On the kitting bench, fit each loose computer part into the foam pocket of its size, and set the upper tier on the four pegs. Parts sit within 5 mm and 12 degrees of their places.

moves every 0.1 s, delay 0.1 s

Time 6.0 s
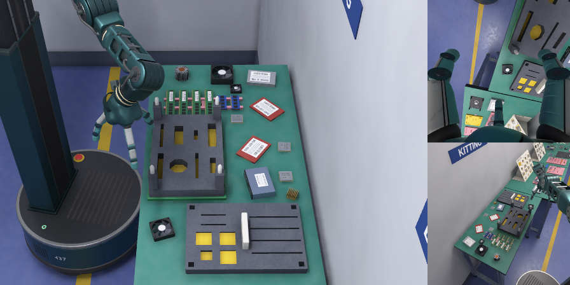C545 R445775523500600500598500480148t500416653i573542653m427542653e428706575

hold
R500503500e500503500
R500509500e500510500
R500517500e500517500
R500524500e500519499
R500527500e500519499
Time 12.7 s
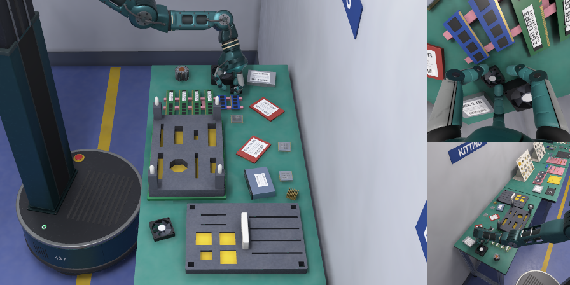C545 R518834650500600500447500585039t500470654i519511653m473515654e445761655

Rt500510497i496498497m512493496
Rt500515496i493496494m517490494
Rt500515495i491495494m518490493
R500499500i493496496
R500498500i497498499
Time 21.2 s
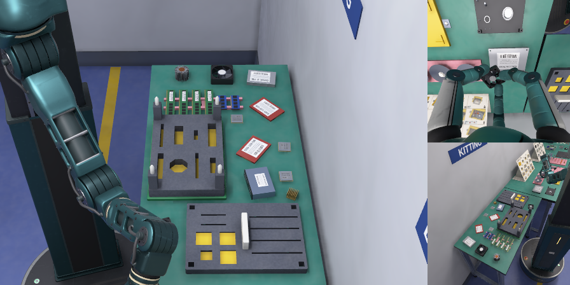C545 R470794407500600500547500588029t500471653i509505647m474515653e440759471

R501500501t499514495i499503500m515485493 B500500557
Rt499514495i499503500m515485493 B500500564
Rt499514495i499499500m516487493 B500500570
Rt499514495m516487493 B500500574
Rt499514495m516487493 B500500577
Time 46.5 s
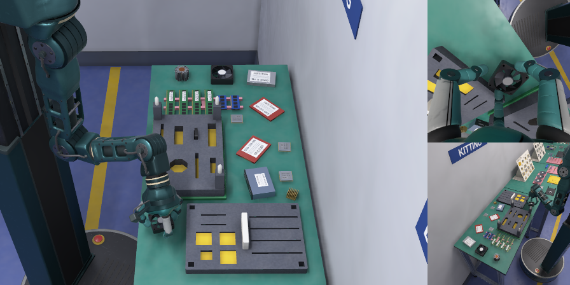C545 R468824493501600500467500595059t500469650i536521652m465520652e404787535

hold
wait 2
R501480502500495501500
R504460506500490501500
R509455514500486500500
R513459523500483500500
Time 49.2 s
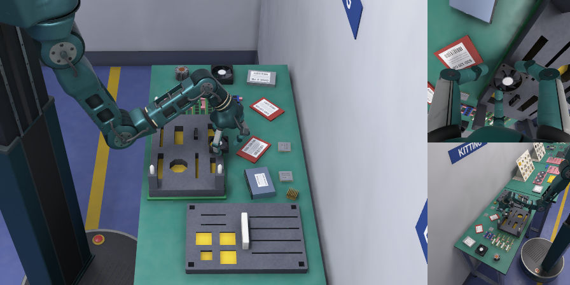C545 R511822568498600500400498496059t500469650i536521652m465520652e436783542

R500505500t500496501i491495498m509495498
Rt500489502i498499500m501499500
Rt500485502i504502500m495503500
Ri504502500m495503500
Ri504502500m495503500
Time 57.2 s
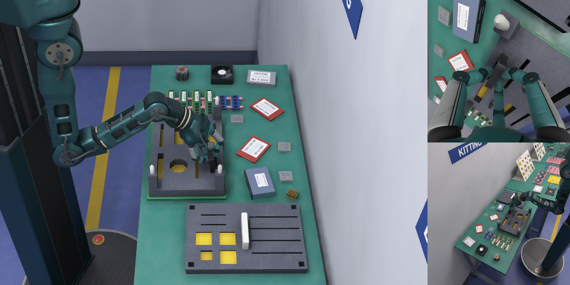C545 R498814550530595506405531500013t500480653i510506651m489506651e403787530

R497501503
R497501501
R499501499500500502500
R501500499500500505500
R504500500500500508500
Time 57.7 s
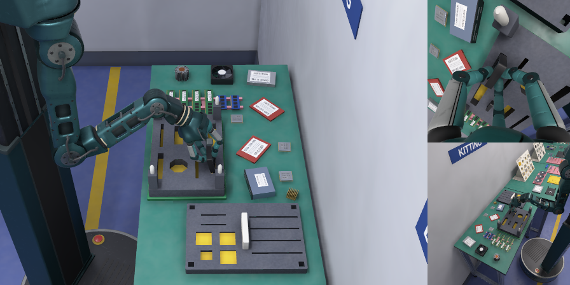C545 R497815550529596500404529498013t500480653i510506651m489506651e405787530

R506502501500500511500
R507503500500500511500
R506502500500500510500
R504503500500500507500
R502504500
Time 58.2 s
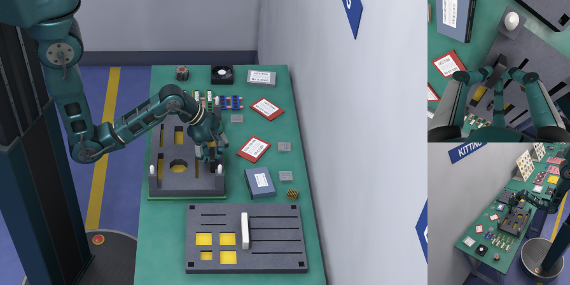C545 R499816551512599500401512498013t500479653i510506651m490506651e416787534

R501505500
R500506500
R500506500
R500505500
R500504500
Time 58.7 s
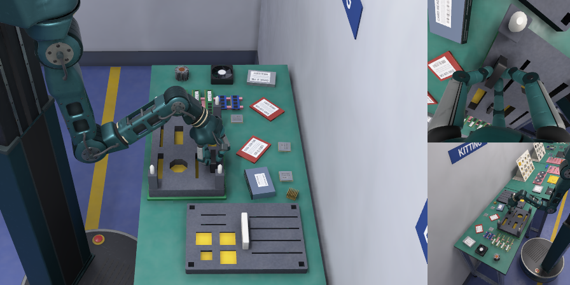C545 R500819551510600500400510498013t500479653i510506651m490506651e417787534

hold
hold
Rt500511495i493496496m507496496
Rt500505498i497498498m503498498
Rt500499500i501500500m499500500
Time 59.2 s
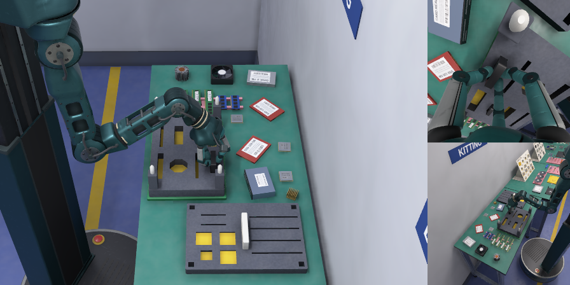C545 R500820551510600500401510498013t500479653i510506651m490506650e417787534

Rt500499500
Rt500499500i502501500m498501500
Rt500499500i502501500m498501500
Rt500497499i504502500m496502500
Rt500493499i510506501m489506501
Rt500495499
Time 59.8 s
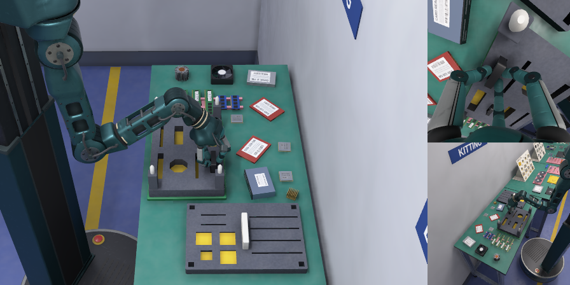C545 R500820551510600500400510498021t500475653i514508651m486508650e417787534

Rt500499500i508505502m492504502
hold
R500498500
R500494500t500499500i502501500m498501500
R503481500500502500500t500494500i506504500m494504500
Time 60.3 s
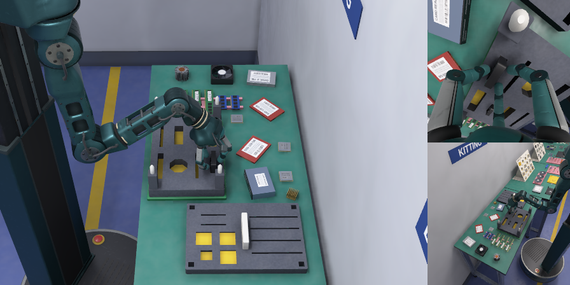C545 R499819551510600500400510498037t500473653i523513653m477513653e417787534

R506464499501504501500t500488500i511506500m489506500
R517459498501506502500t500484500i514508500m486508500
R532464496500508503500t500483500i516509500m484509500
R545479495500509503500t500485500i515508500m485508500
R552493494501509503500t500490500
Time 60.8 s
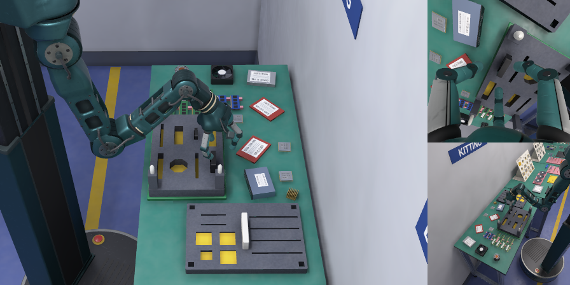C545 R510802550507600500401507508075t500454653i539523653m461523653e438783538

R550509494501509503500
R546522494500509502500
R535535495500509502500
R524544497500508501500
R513543498500506501500
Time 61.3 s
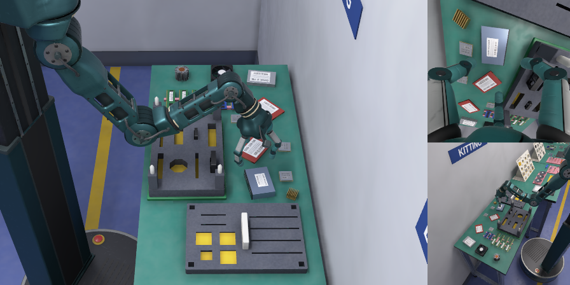C545 R533813547500600501403500525091t500446653i546527653m454527653e454775540

R505535500500504500500
R500522500
hold
hold
R500500500
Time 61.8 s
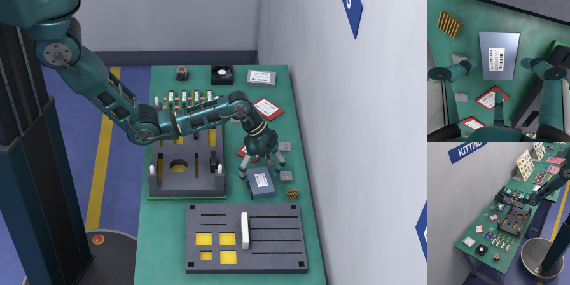C545 R535825546500600501405500530091t500446653i546527653m453527653e454775540

hold
R500505500499501500500
R500511500499503500500
R500515500
R500517500
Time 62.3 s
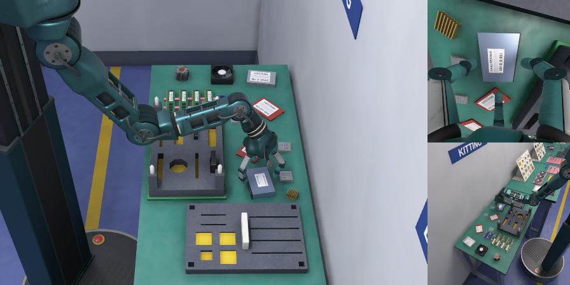C545 R535828546500600500405500532091t500446653i546527653m453527653e453775540

R500514500
R500508500
R500503500
hold
hold
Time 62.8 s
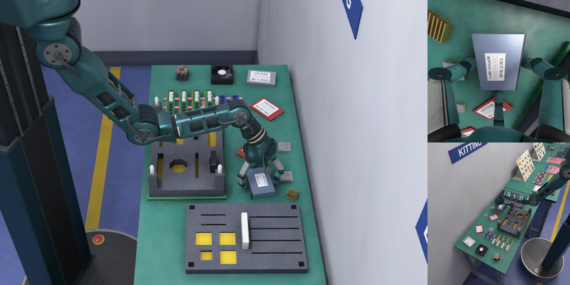C545 R535833546500600500405500532091t500446653i546527653m453527653e453776540

Rt500504500i497498500m503498500
Rt500509500i492495500m508495500
Rt500512500i490494500m510494500
Rt500502500i497498500m503498500
Rt500504499i494496499m505497499
Rt500508498i488493498m509495498
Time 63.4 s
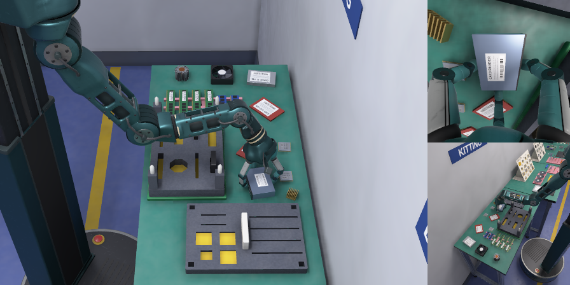C545 R535833546500600500405500532078t500452653i542524653m461522653e453776540

Rt500511498i486492497m511494497
R500497500t500514497i483490496m511493497
R500492500t500515497
R500486500m505497499
R500482500t500514498
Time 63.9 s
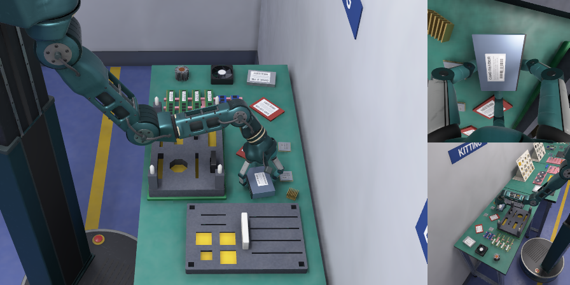C545 R535831546500600500405500532069t500453652i541524652m471517650e453776540

R500481500
R500479500
R502472500
R507466501
R517467502
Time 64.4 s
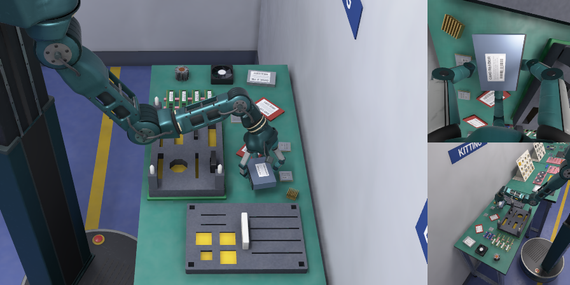C545 R536819547501600500405501532069t500453652i541524652m471517650e456774541

R525473503
R526483503
R521493502
R511498501
R503499500
